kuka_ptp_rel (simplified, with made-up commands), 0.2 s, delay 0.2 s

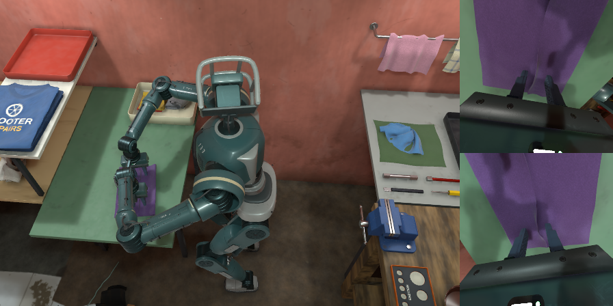R joints 84 22 -102 92 87 -79 -30, 441 -60 824, -7 -2 -100, 98 18 -7, 36. L joints 80 31 -97 102 82 -81 -7, 414 94 824, -6 -1 -100, -98 -18 6, 36. Torso joints 363. Base. Camera -60 918 2274, 6 -61 -79, -100 -8 -1

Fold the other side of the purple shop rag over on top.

R: PTP_REL {A1 -0.01, A2 0.82, A3 -0.62, A4 2.35, A5 -3.66, A6 1.62, A7 2.47}
L: PTP_REL {A1 0.08, A2 0.23, A3 -0.76, A4 1.86, A5 -3.71, A6 0.40, A7 2.40}
